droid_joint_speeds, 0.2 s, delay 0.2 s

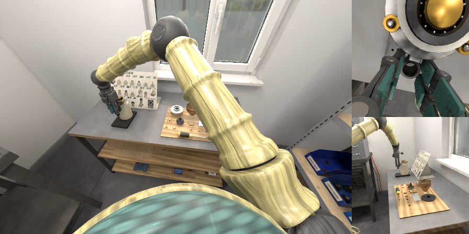R joints 119 -9 43 70 -39 -60 78, 815 218 141, 1 0 -100, -43 -90 -1, 26. Torso joints 614. Camera 129 -21 665, 69 -18 -70, -26 -97 0

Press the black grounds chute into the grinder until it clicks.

[-0.02, 0.00, 0.00, -0.02, 0.00, 0.00, -0.01, 0.67, 0.001]
